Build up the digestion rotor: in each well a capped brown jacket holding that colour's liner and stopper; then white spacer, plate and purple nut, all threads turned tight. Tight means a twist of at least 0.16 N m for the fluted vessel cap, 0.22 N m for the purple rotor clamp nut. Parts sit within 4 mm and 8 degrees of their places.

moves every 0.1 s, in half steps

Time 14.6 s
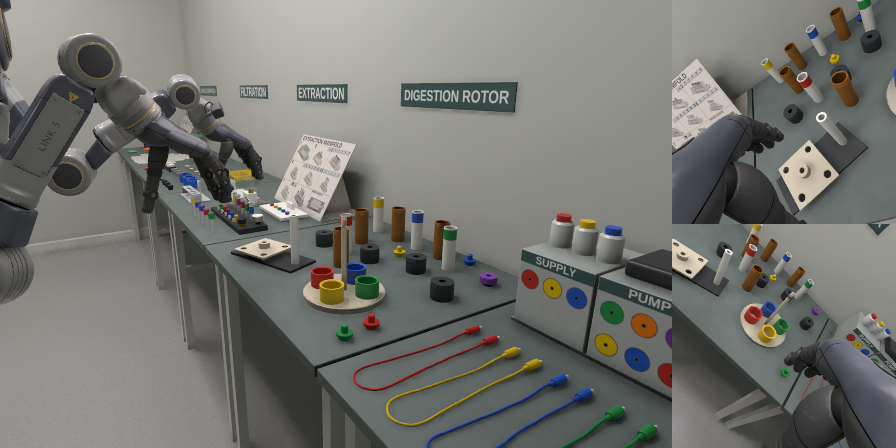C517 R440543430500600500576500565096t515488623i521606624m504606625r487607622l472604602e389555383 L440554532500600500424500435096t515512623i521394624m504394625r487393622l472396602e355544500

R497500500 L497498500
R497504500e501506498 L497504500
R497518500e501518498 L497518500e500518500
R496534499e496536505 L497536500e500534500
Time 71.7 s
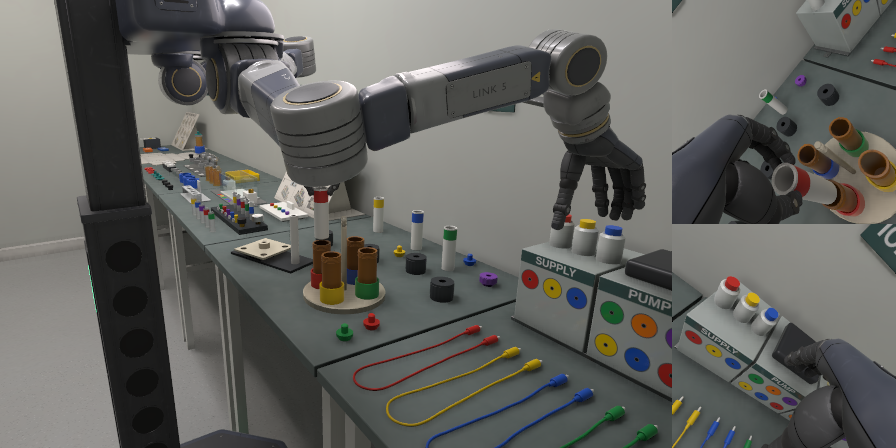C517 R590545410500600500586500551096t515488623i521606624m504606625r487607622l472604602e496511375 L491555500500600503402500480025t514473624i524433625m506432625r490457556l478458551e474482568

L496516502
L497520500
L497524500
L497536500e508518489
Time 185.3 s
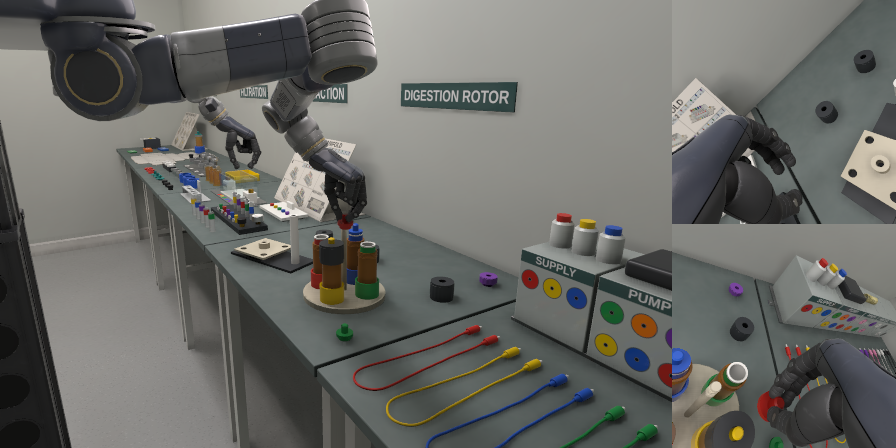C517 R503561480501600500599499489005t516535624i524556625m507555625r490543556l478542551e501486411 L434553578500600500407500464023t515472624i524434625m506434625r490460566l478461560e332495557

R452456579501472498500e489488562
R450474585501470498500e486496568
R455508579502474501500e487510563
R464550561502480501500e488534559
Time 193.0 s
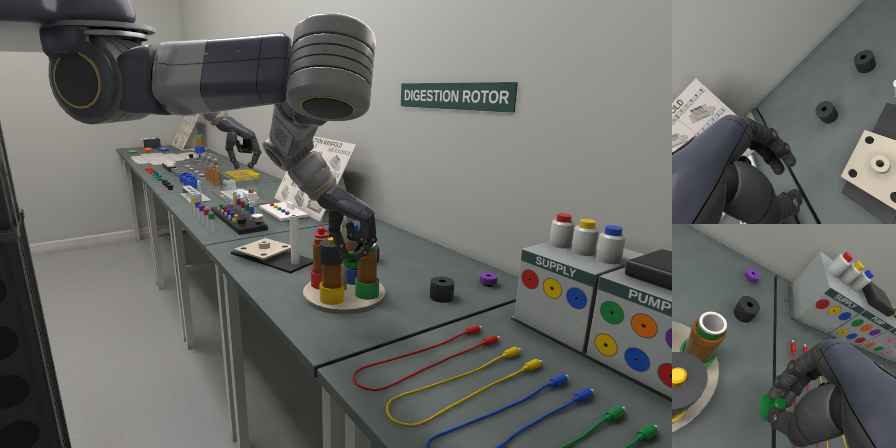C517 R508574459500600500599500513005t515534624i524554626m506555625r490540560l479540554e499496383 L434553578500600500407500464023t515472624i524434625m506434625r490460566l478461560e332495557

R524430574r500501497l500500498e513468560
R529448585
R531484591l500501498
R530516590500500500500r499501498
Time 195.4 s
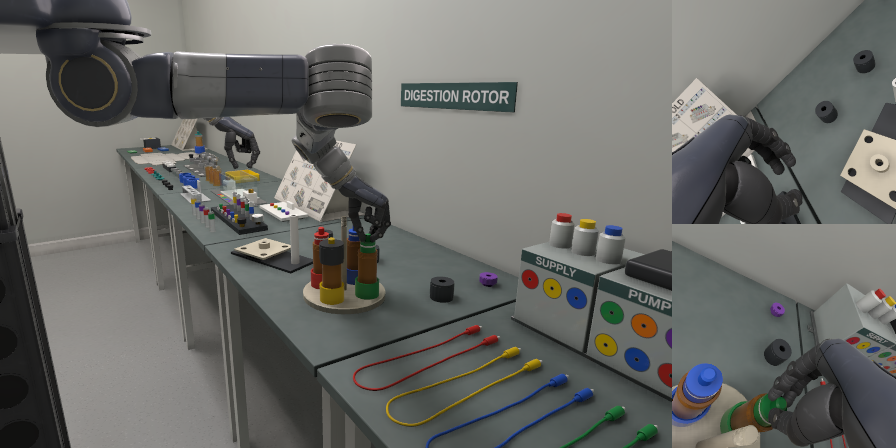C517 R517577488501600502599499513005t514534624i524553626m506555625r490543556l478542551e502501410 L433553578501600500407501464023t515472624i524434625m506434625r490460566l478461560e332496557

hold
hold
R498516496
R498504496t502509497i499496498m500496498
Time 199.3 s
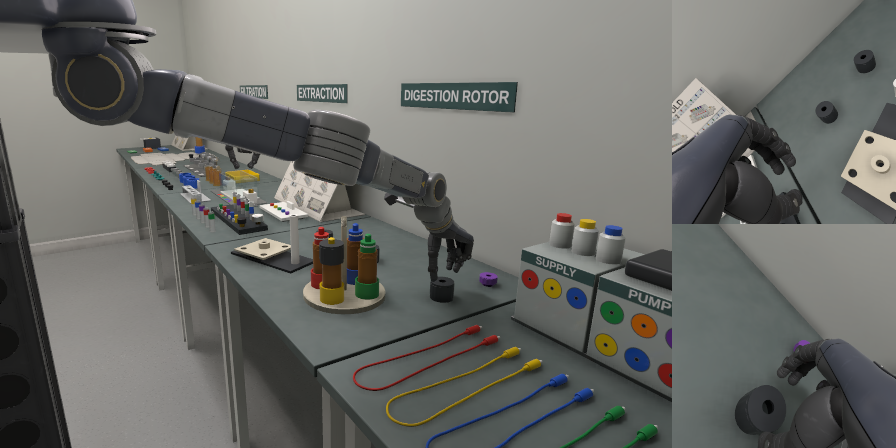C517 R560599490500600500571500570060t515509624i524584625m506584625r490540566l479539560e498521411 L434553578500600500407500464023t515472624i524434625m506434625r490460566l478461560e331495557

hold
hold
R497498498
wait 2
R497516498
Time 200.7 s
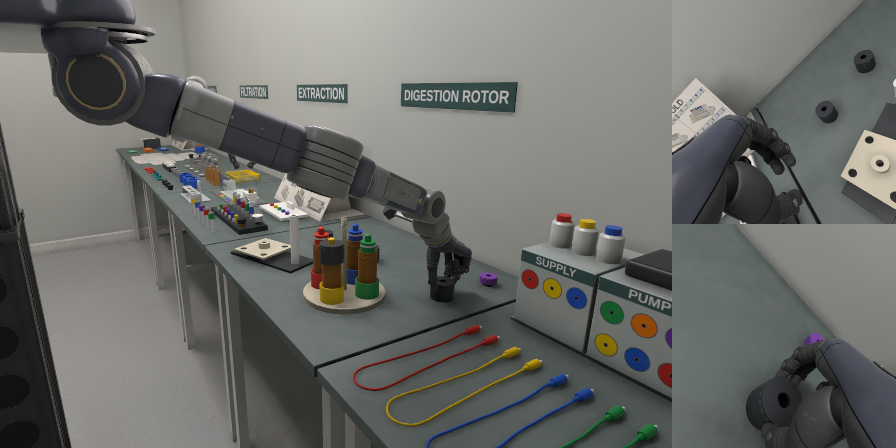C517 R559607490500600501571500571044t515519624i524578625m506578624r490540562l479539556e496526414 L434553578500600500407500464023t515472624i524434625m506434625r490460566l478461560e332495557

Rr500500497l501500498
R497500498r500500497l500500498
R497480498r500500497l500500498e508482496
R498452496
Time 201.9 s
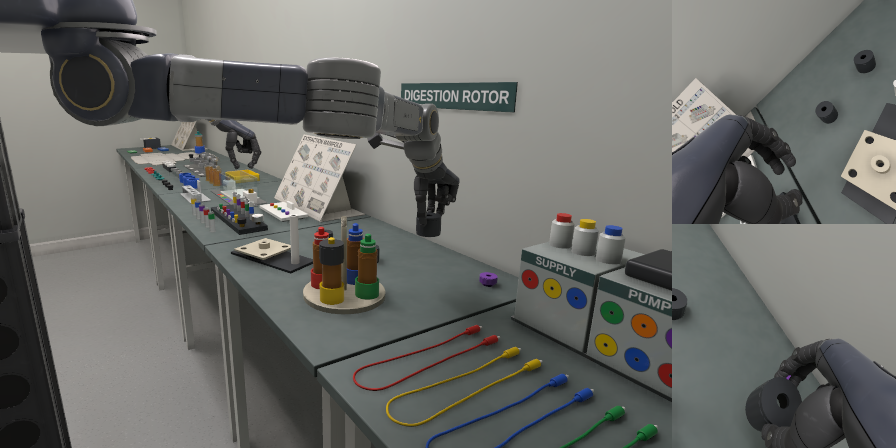C517 R548566489501600500553500585044t515518624i525577626m506577625r490542556l478542551e502504397 L434553578500600500407500464023t515472624i524434625m506434625r490460566l478461560e331495557

R439456494500464503500e498484473
R439466494500466503500
R441474495500466500500
R441478495500466500500
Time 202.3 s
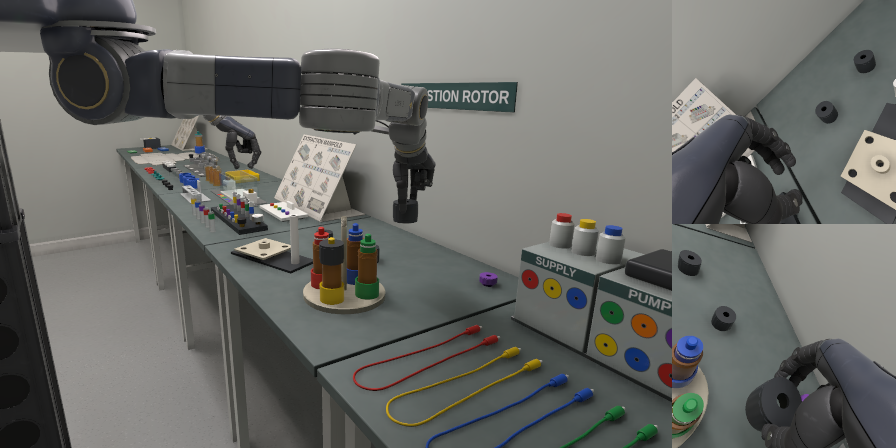C517 R535559488501600500529500596044t515518624i525577626m506577625r490542556l478542551e501502391 L434553578500600500407500464023t515472624i524434625m506434625r490460566l478461560e332495557

R439484494500466500500
R439492494500466503500
R441504495500466503500e498514493
R444516495500468500500
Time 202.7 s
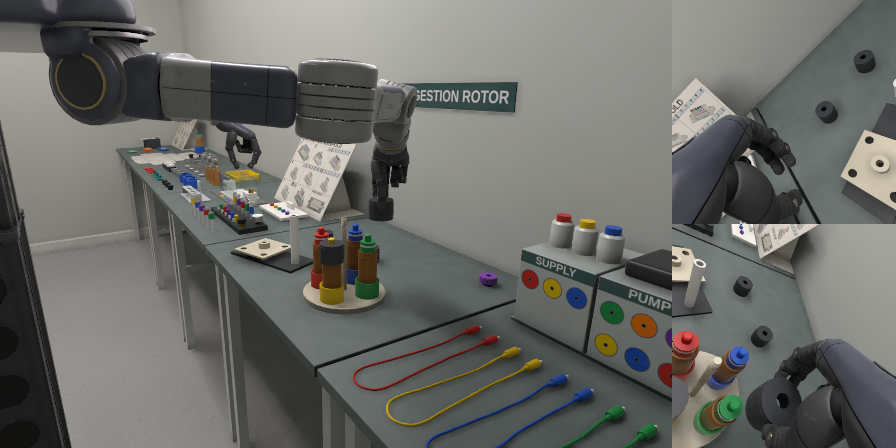C517 R522559487500600500504500600044t515518624i525577626m506577625r490542556l478542551e500504388 L434553578500600500407500464023t515472624i524434625m506434625r490460566l478461560e332495557

R456530495500474500500
R470536497500482500500
R484524498
R494506498499498502500
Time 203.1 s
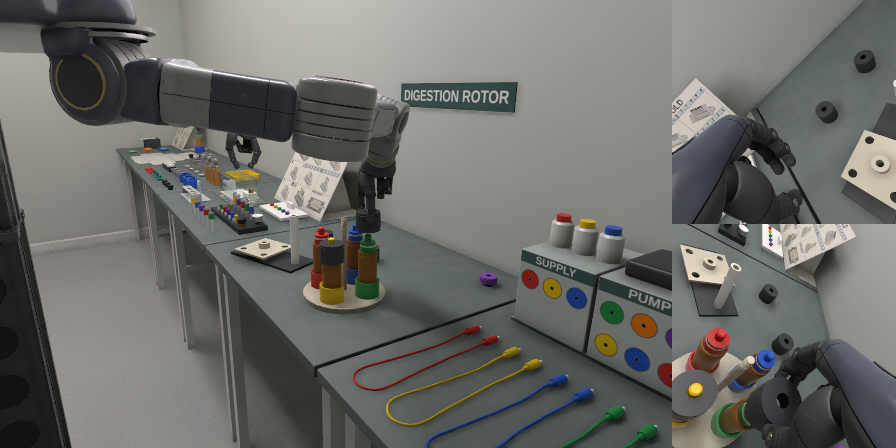C517 R517565487500600499493501600044t515518624i525577626m506577625r490542556l478542551e499509387 L434553578500600500407500464023t515472624i524434625m506434625r490460566l478461560e332495557

hold
R498498499
R498500499
R498512499503500500500
R500524500
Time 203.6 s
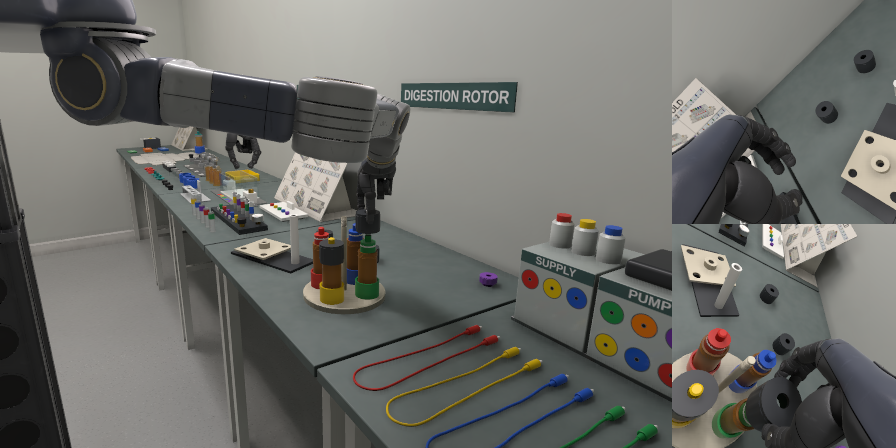C517 R517566487500600500493500600044t515518624i525577626m506577625r490542556l478542551e499510387 L434553578500600500407500464023t515472624i524434625m506434625r490460566l478461560e332495557

R500534497e500516507
R500538497e500514507
R500538497
R497538498
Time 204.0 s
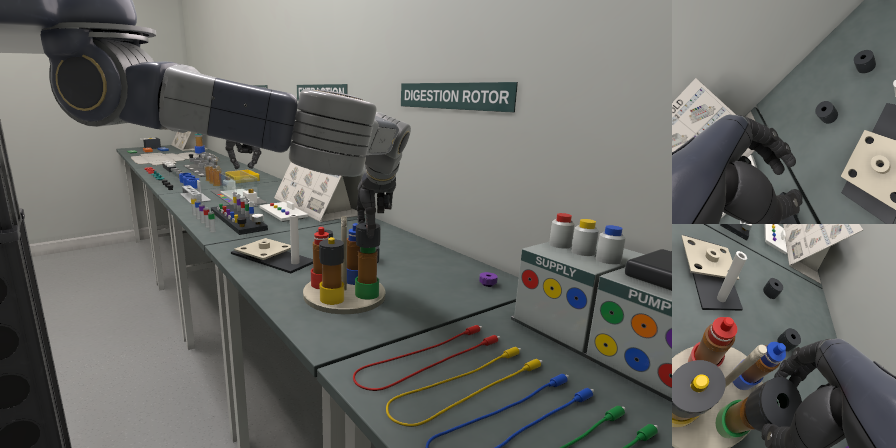C517 R517574487500600500493500600044t515518624i525577626m506577625r490542556l478542551e499514388 L434553578500600500407500464023t515472624i524434625m506434625r490460566l478461560e332495557

R498530499
R498522499
R500510497
R498506496
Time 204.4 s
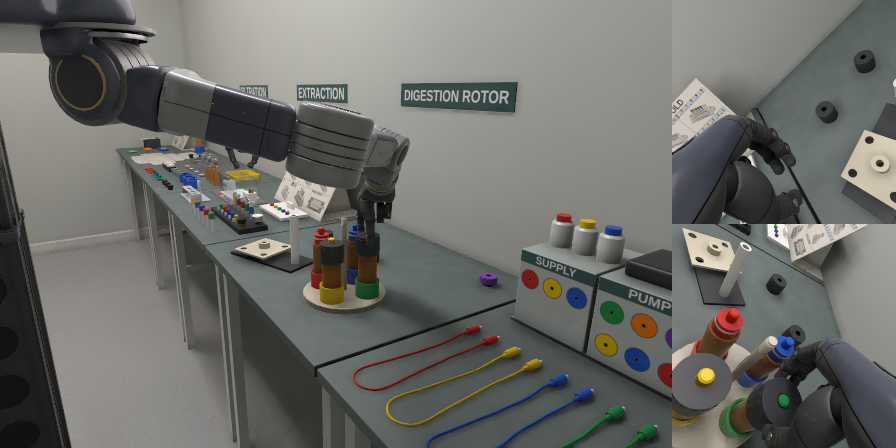C517 R517578487500600500493500600044t515518624i525577626m506577625r490542556l478542551e498517388 L434553578500600500407500464023t515472624i524434625m506434625r490460566l478461560e332495557

hold
Rt503528493i497485497r500501500
Rt503525494i497487497m500489497
R498510499t503520496i498489498m500491498
R498514499500504500500t502517497i498491499m500493499
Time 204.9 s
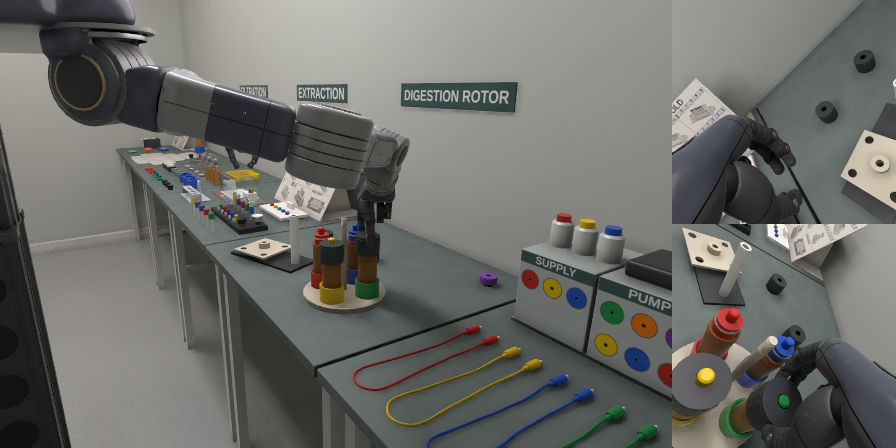C517 R517578487500600501493499600044t515517624i524577625m506577625r490543556l478542551e498517388 L434553578500600500407500464023t515472624i524434625m506434625r490460566l478461560e332495557

R498514499500526500500t502516497
R498514496499550502500t502516498i499492499m501494499
R498514496499564502500t502520496i499490498m501492498e496506489
R497514498497570500500t503524495i499489498m500490498e488540493
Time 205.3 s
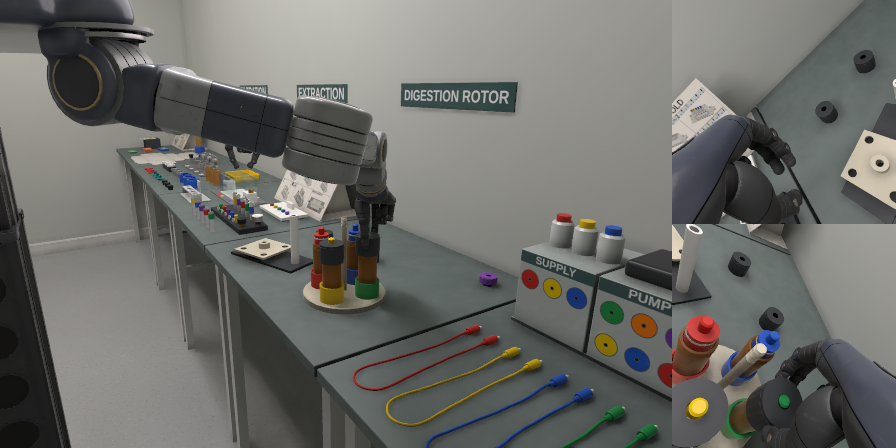C517 R517579487500600501530499595044t514517624i524576625m507576624r490543556l478542551e498515386 L433553578500600500407500464023t515472624i524434625m506434625r490460566l478461560e332495557

R497512498497574500500t503525495i498489498e488550506
R498512496500578500500t504526494i498488498e492544521
R500512497500590500500e494542541
R500512497500600500500e498538566
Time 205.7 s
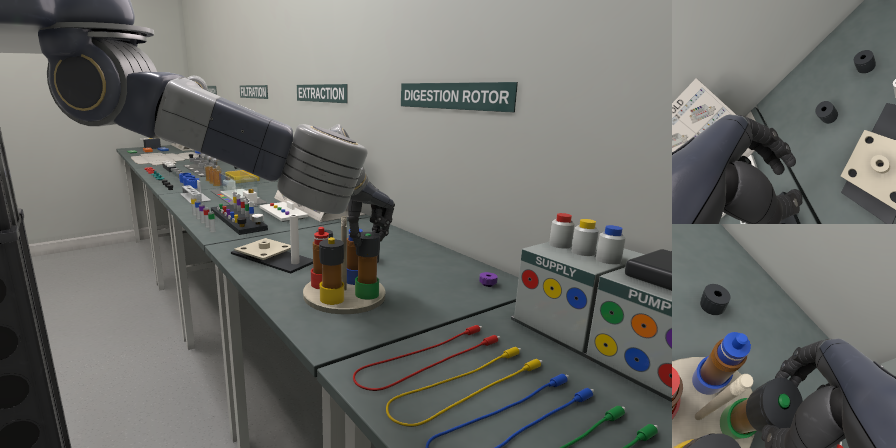C517 R517579487500600501580500560044t514517624i524576625m506577624r490543556l478542551e496524390 L433553578500600500407500464023t515472624i524434625m506434625r490460566l478461560e332495557

R498512499500602500500e497534583
R498510499500602500500e495528596
R500510497497604500500t503524495i498489498e490522603
R500508497497590500500t502516498i499493499m500493499e487516593
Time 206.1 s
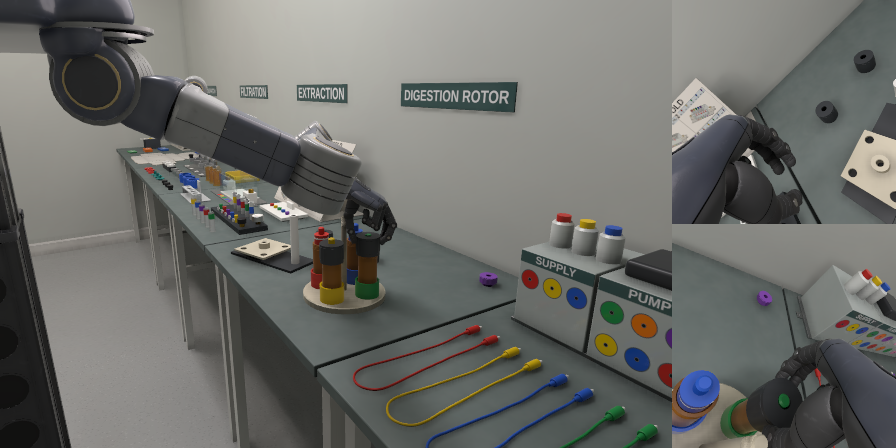C517 R517579488500600500599500490044t514517624i523576625m506577624r490543556l478542551e495530409 L433553578500600500407500464023t515472624i524434625m506434625r490460566l478461560e332495557

R498502496500552500500t501504500i500498500m500498500e492506554
R498498496500518500500t500499500i500501500m500501500
Rt501498500i500502500m500502500
R498498496500488500500t501497500i500504500m500503500
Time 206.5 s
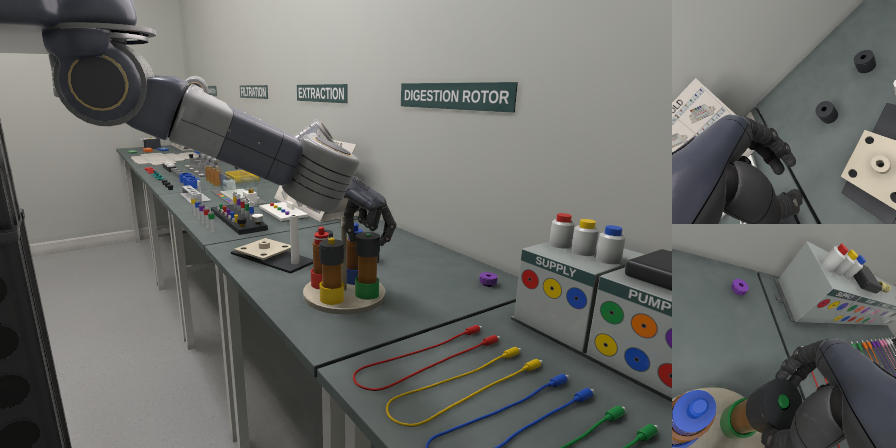C517 R517579488500600500597500476048t514515624i524578625m506578625r490543556l478542551e494530415 L434553578500600500407500464023t515472624i524434625m506434625r490460566l478461560e332495557

R500498497500446500500t501495500i500505500m500505500r500500501l500500501
R500498497500408500500r500497503l500498504e512486408
R498498496500392500500t500498500r500498506l500499503
R498498496500392500500r500499504l501498505e502474404
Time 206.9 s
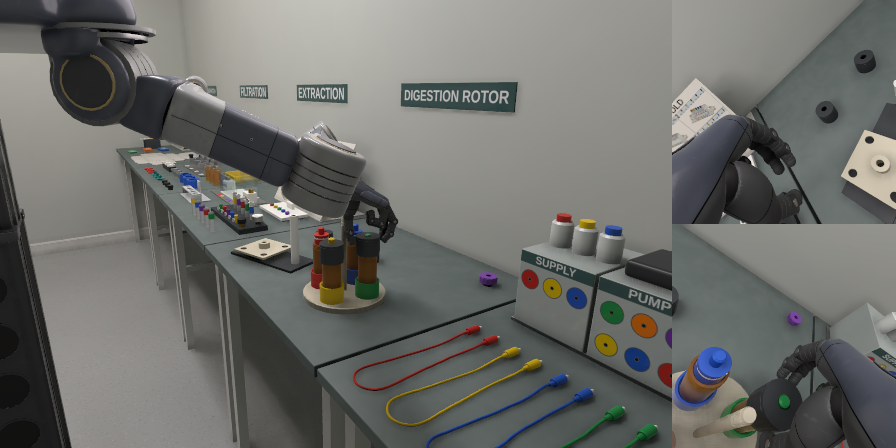C517 R517579487500600499591500542057t514510624i524583625m506583625r490541560l478541554e496528400 L434553578500600500407500464023t515472624i524434625m506434625r490460566l478461560e332495557

R500498497502400501500t501500500r500500503l500500503e502466421
R500498497502408501500r500500502l500500503e506452442
R500498497502416501500r500500502l500500502
R501498498503424500500r500500502
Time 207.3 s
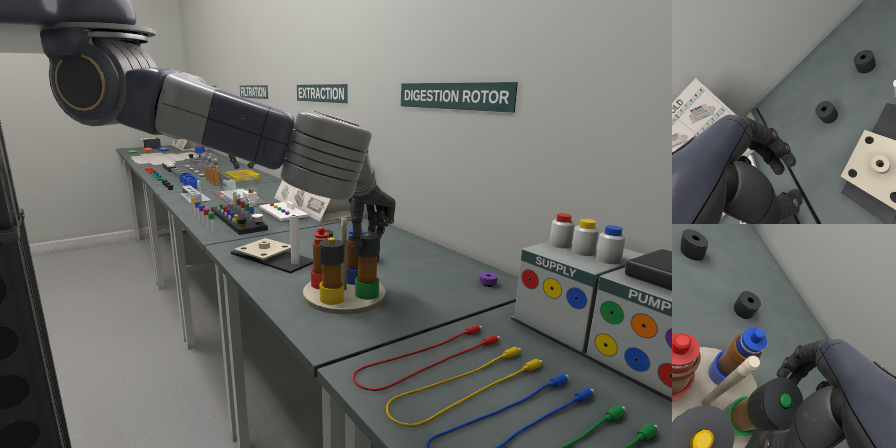C517 R517579487500600499551501586057t515510624i524583625m506583625r490541563l478540558e497519387 L434553578500600500407500464023t515472624i524434625m506434625r490460566l478461560e332495557

R501498498503430500500r500500502
R502498497502432501500r500500502l501500501
R501496498500428500500
R498498499500426500500
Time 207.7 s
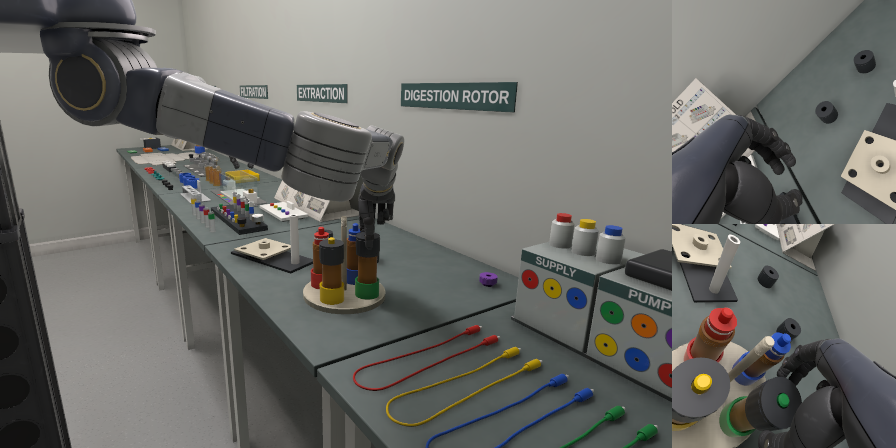C517 R517579487500600499494501600057t515510624i524583625m506583625r490541565l479540559e497520388 L434553578500600500407500464023t515472624i524434625m506434625r490460566l478461560e332495557

R497498500502420501500t500506500i500495500m501496500l500499501
R498500499502408501500
R497498498503416500500i500495500m500496500
R496498499501454498500t500504500i500496500m500496500
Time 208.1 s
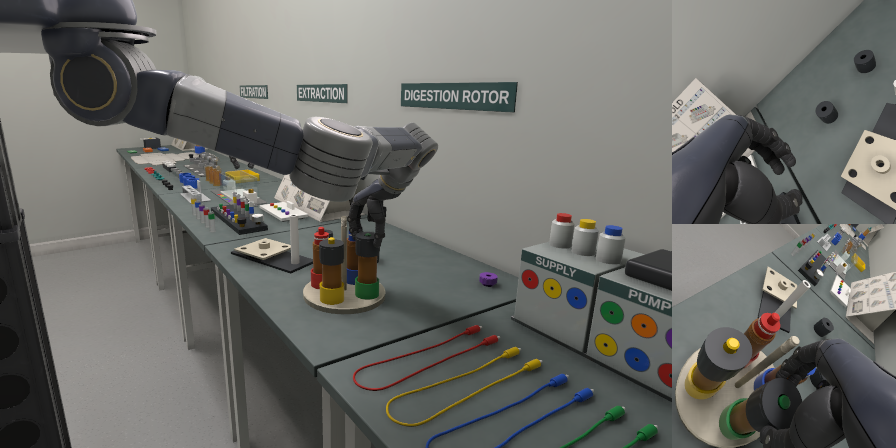C517 R517578488499600501440499580048t516515624i524578625m506579625r490541566l478539560e498523401 L434553579500600500407500464023t515472624i524434625m506434625r490460566l478461560e332495557

R498502499t500499500m500496500
R501508496500498500500t500511499i499496500m500496500l501500499
R501514496500516500500t501527494i499489498m499490497r500500497l501500497
R500512497498558499500t503541487i498482496m499484495e493508447
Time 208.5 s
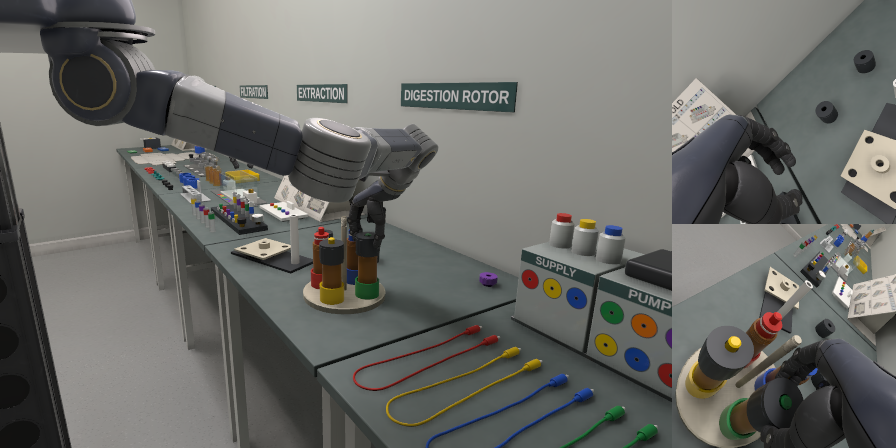C517 R517579488500600500446500584044t515517624i524576625m506577624r490541564l479539558e498523402 L433553578500600500407500464023t515472624i524434625m506434625r490460566l478461560e332495557

R500510497498588499500t503537488i498483496r500500497l501500497e491502423
R500508497500590500500t503533490i498484497m500486496r500500497l501500497e491496433
R500508497500582500500t502530492i499486497m500487497e495488454
R500510497500578500500t502524495i499489498m500490498r500500497l500500498e491502468
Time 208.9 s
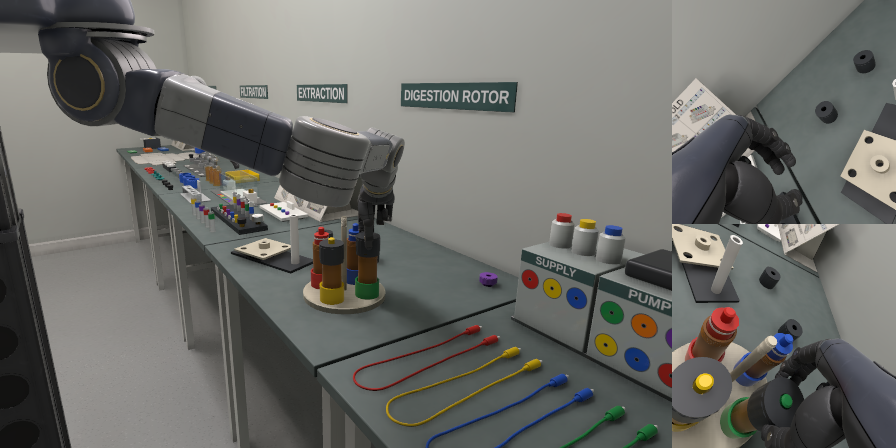C517 R517579487500600500507500600044t515517624i524576625m506577624r490540560l480539555e497521388 L434553578500600500407500464023t515472624i524434625m506434625r490460566l478461560e332495557

R497510498500576500500t502519497i499491499m500493499r500500497l500500498e480538483
R497508498500576500500t501514498i499494500m501495500l500500498e476560499
R500508497500582500500t501512499i499496500m501496500r500501498l500501498
R500508497500588500500t502511499
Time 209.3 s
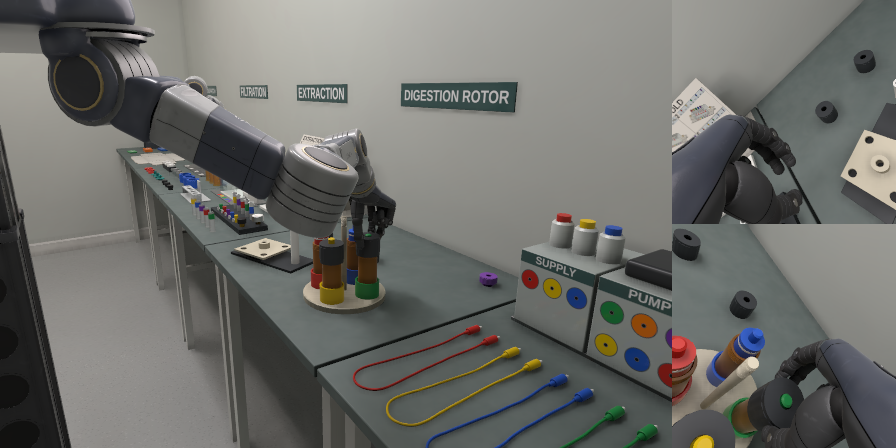C517 R517580487500600500561500579045t514517624i524576625m506577625r491541558l479540552e493530387 L434553578500600500407500464023t515472624i524434625m506434625r490460566l478461560e332495557

R500508497498594499500t502515498i499494499m500494499l500501499
R498508499498602499500t503518497i499492499m500493498r499501499l500501499e496530575
R498506499500608500500t503520496i498491499m500492498e497522593
R500506497500612500500t503521496r499501499l500501499
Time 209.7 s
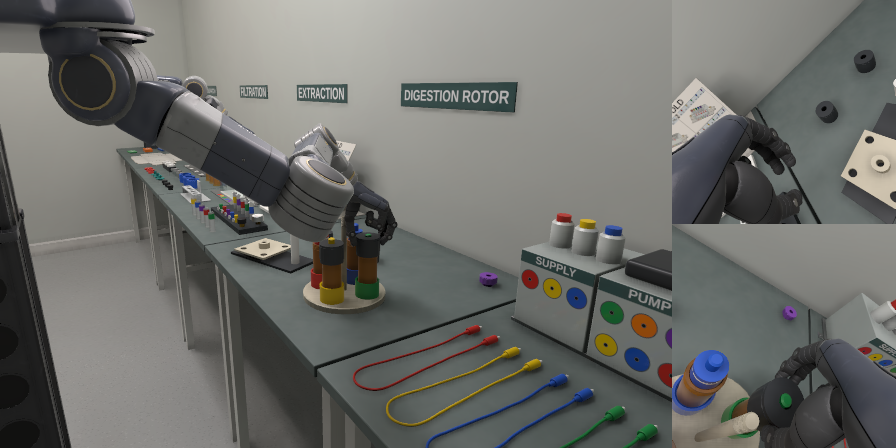C517 R517580488500600500599500515044t515517624i524576625m506577625r490542557l478541551e492536402 L434553578500600500407500464023t515472624i524434625m506434625r490460566l478461560e332495557

R498504499498606499500t502518497i499491499m500491499l500501500e489510604
R497500498498566499500t500506500i500497500m500497500l500500501
R497494498498524499500t500499500i500501500m500501500r500500501l500499500
R498494496t500498500i500502500m500502500
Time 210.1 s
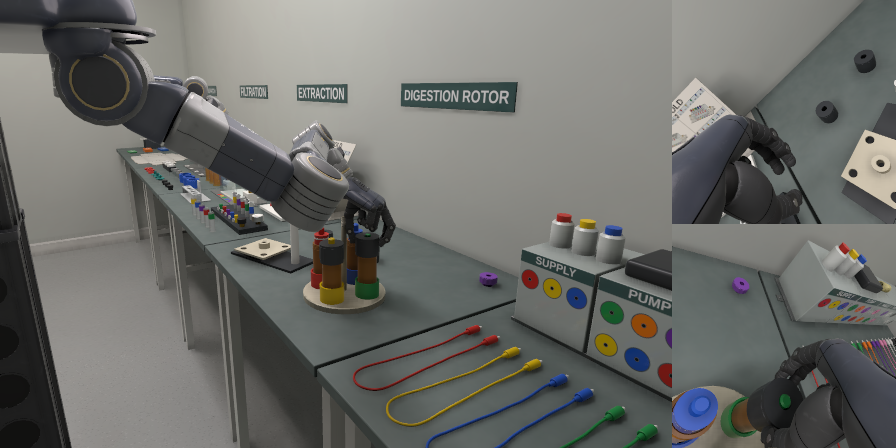C517 R517579488500600499597500475048t515515624i524577625m506579625r490542557l478541551e490537416 L434553579500600500407500464023t515472624i524434625m506434625r490460566l478461560e332495557

R501494496501494498500t500497500i500503500m500503500
R500496497503454500500t500496500i500504500m500504500
R500498497502412501500t500496500i500504500m500503500r500500502l501500502e511494413
R498500496500394500500r501497504l501499505
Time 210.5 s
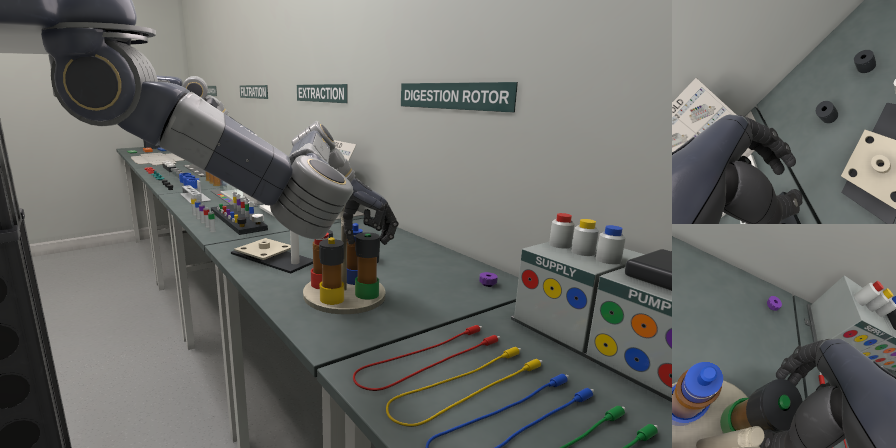C517 R517579487500600499598500519056t514511624i524582625m506582625r490542558l478540552e491537406 L434553579500600500407500464023t515472624i524434625m506434625r490460566l478461560e332495557

R498498496500392500500r500498506l501499504e504480402
R498498499502394501500r500500504
R498498499502400501500r500501503l500500504e507466435
R500500497503408500500r500500502
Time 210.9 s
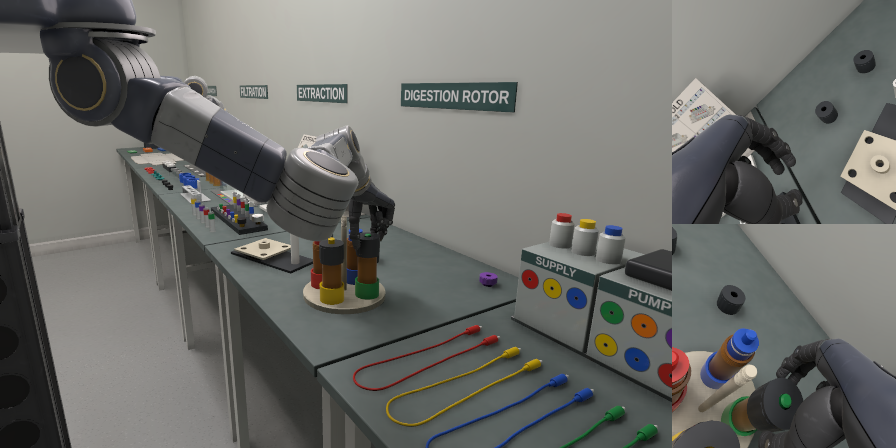C517 R517579487500600499565501576057t514510624i524582625m506583625r490541563l479539556e493532389 L434553578500600500407500464023t515472624i524434625m506434625r490460566l478461560e332495557

R501498498503418500500r500500502l501499502
R501498498502424501500r500500502l501500501e512466494
R501496498502424501500
R501498498500422500500l500500501
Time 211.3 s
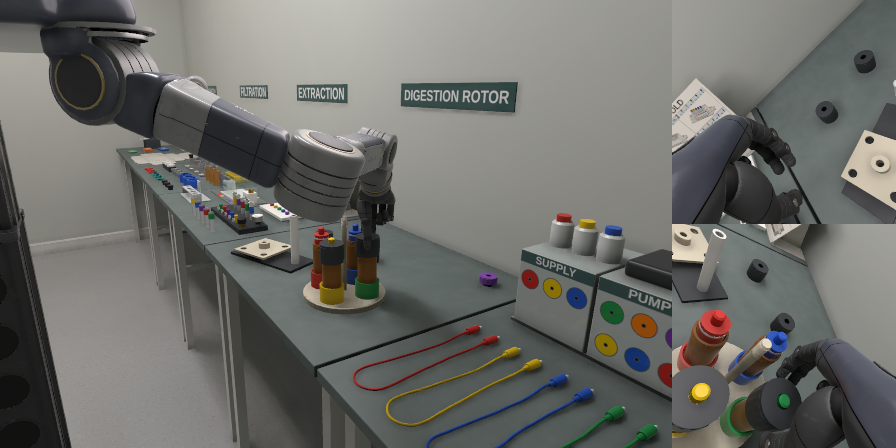C517 R517579487500600499503501600057t514510624i524582625m506583625r490540566l479539559e495526387 L434553578500600500407500464023t515472624i524434625m506434625r490460566l478461560e332495557

R498500499500418500500t501504500i499496500m500496500
R497498500502410501500t501505500i499495500m500495500
R498498499502406501500t500505500i500495500m500495500e514486578
R498496499503434500500t500504500i500496500m500495500
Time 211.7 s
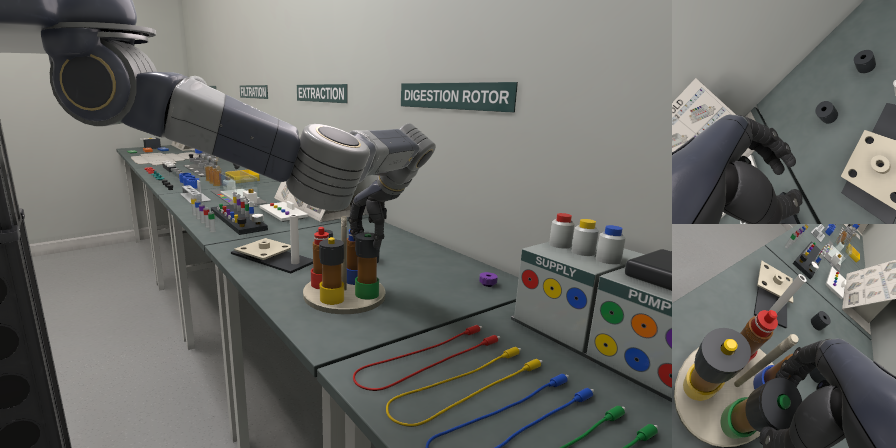C517 R517579487499600500443500582048t515514624i524578626m506578625r490540566l479539560e497525400 L434553578500600500407500464023t515472624i524434625m506434625r490460566l478461560e332495557

R498496499503472500500t500499500i500499500m500500501
Rt501513498i499494499m500495499r500500499l500500499
Rt502529493i499487497m500488496r500500497l500500497
Rt503540488i498481496m499482494l501500497
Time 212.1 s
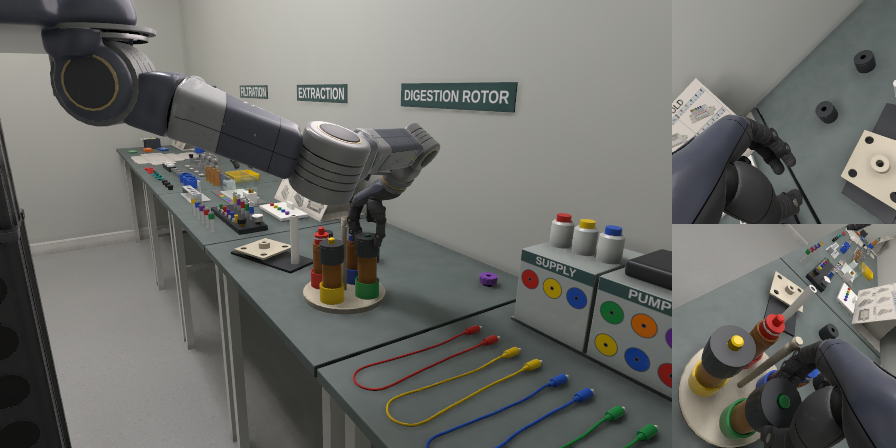C517 R517579487499600501438499578044t515517624i524576625m506576625r490540564l479539558e497524403 L434553578500600500407500464023t515472624i524434625m506434625r490460566l478461560e331495557

Rt503534490i498483496m499484494r500500497
Rt502532491i498482496m500483495r500500497l501501497
R501498498t502527493i499485497m500486496
Rt501522495i499488498m500489497r500500497l500500498
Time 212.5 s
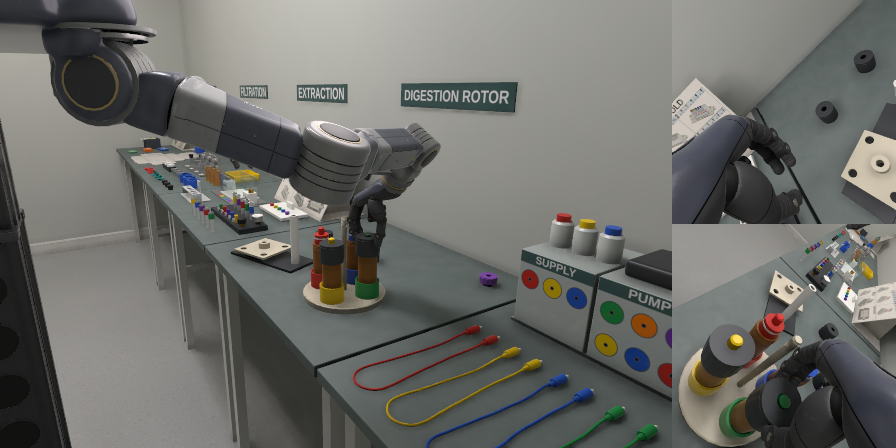C517 R517579487499600500438499578044t515517624i524576625m506576625r490540561l479540555e498524403 L434553578500600500407500464023t515472624i524434625m506434625r490460566l478461560e332495557

Rt501517497i499490499m500492498r500500497l500500498
Rt501512498i499493499m500494499l500500498
Rt500510499i499494499m500495499r500501498l500501498
R498502499t500509499
R498512499t501512498i499493499m500494498r499501499l500501499
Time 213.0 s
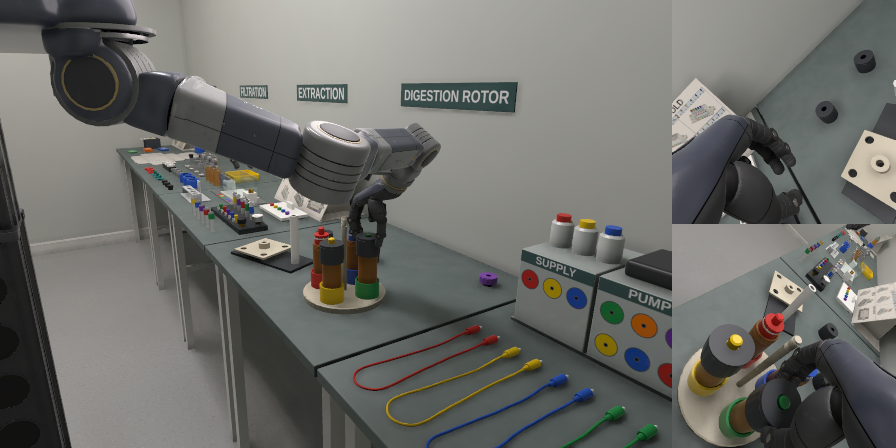C517 R517579488499600501438499578045t515515624i524576625m506576625r491541558l479540552e497524403 L434553578500600500407500464023t515472624i524434625m506434625r490460566l478461560e332495557

R500518497498516499500t501519497i499491499m500492498r499501499l500501499
R501518496498558499500t502523496i499489499m500490498e490516447
R501518496498588499500t502529494i498487498m500488498r500501499e485516421
R500516493500592500500r500501499e486508429
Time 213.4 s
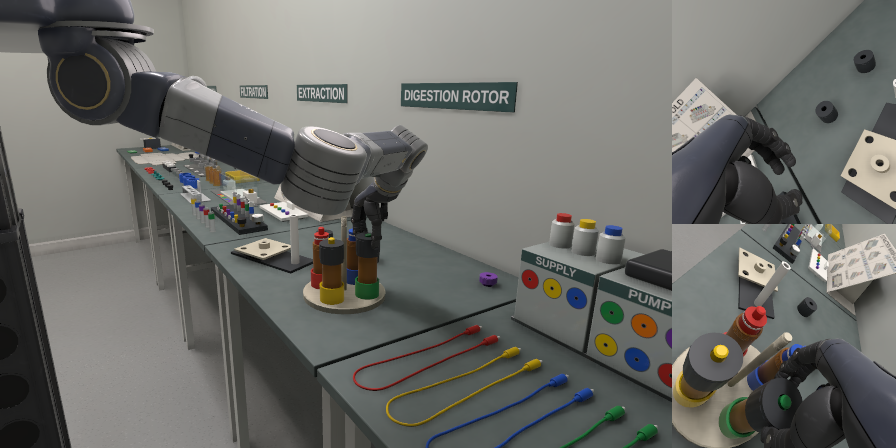C517 R517580488501600500470500595044t515516624i524575625m506575625r490542557l478541551e496526394 L433553578501600500407500464023t515472624i524434625m506434625r490460566l478461560e332495557

R499516494499586502500t502527495i498488498m500489498e485514451
R498516496499584502500t503525495i499489498m500490498e475542471
R497516498500584500500t503522496i499490498m500491498e462572491
R500516497500586500500t502519497i499491499m500492498e462572511
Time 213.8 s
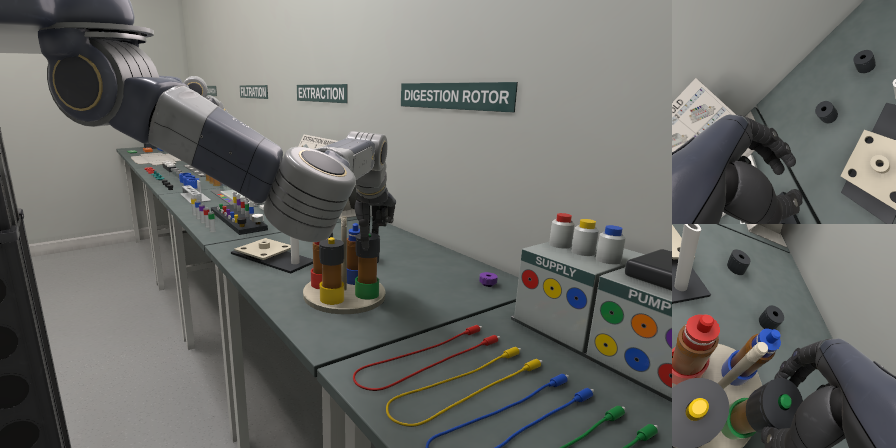C517 R517580488500600501532499595044t514516624i524575625m506575625r490542556l478541551e491533387 L434553578500600500407500464023t515472624i524434625m506434625r490460566l478461560e332495557

R500516497499592502500t502518497i499492499
R500514497497596500500m500493498
R498514499498602499500m500493499
R498514499500608500500t503519497e493524582
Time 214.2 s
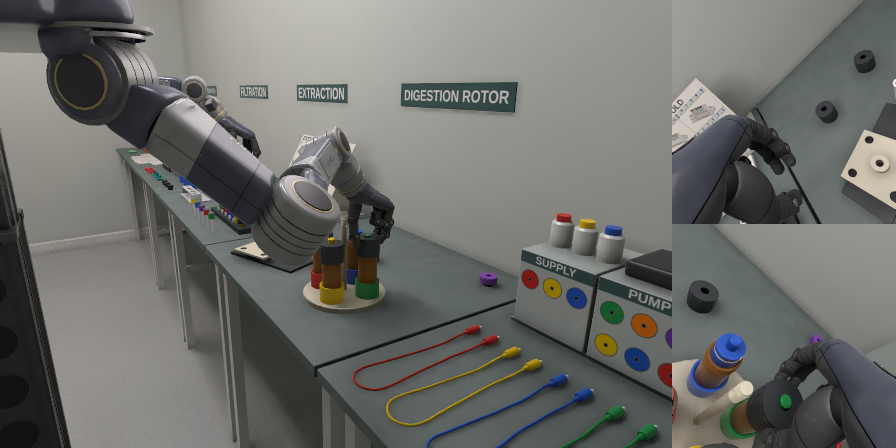C517 R517580488500600500586500551044t513515624i524575625m506575624r490542556l478541551e487543396 L434553578500600500407500464023t515472624i524434625m506434625r490460566l478461560e332495557

R498514496500612500500t504521497i499491499m500492499e499508597
R498514496497612500500e500494606
R497508498497584500500t502510499i499496499m500496499e497492583
R497502498498538499500t500499500i499500500m500499500e499494542
